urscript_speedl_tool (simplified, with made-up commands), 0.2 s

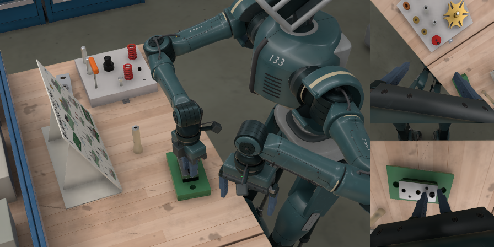R -25 1274 1215, 1 100 -1, 54 -1 -84, 25. L 114 1099 941, 0 100 2, -88 -1 48, 110. Base. Camera 1343, -2 67 74, 100 3 0

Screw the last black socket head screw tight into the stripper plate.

right: speedl(in_tool([0.001, 0.001, -0.028, 0.00, 0.00, 0.00]), a=5)
right: rq_move(197)
left: speedl(in_tool([0.000, 0.000, 0.000, 0.00, 0.00, 0.00]), a=5)
left: rq_move(0)
set_base([0.000, 0.000, 0.00])
